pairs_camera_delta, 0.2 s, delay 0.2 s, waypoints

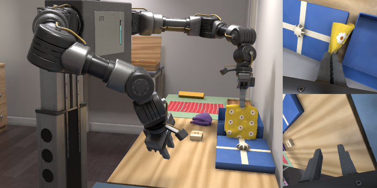R 81 171 1177, 29 64 71, -36 76 -54, 30. L 415 43 1595, -8 99 -10, 19 12 97, 2. Base. Camera 523, 1 -98 -20

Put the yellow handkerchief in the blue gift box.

R: position x=-1 y=-1 z=+1 rotation rx=-0.1 ry=+0.1 rz=+0.0 | L: position x=+16 y=+13 z=+84 rotation rx=-0.1 ry=+0.4 rz=-0.3 grip=-1
